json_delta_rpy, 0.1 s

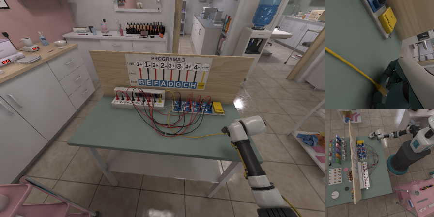R 521 -490 -2, -7 -37 -93, 98 -20 0, 10, tips 18 29 106, 17 65 107, 6 44 74, -10 40 66, -21 39 59. Base. Head -6 35. Camera 141 -13 567, 74 -8 -67, -10 -99 1

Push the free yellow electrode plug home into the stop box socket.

{"arm": {"position": {"x": -0.1, "y": -0.3, "z": -0.3}, "grip": 0.10}}
